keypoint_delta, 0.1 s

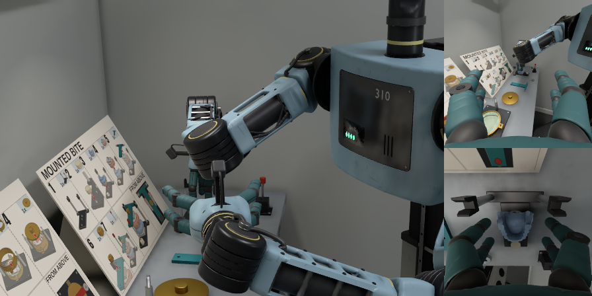R -61 609 1532, -1 100 0, 16 0 99, 84, tips 18 -50 131, 19 50 131, -19 50 131, -19 -50 131. L -26 380 945, -12 7 99, 99 0 12, 112, tips 19 66 131, 19 -66 131, -19 -66 131, -19 66 131. Base. Camera 679, -1 30 95, 100 3 0

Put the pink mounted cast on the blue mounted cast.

R492463543517501503482501497t500500500i500500500m500500500r500500500 L500500500500500500500500500 B500500500
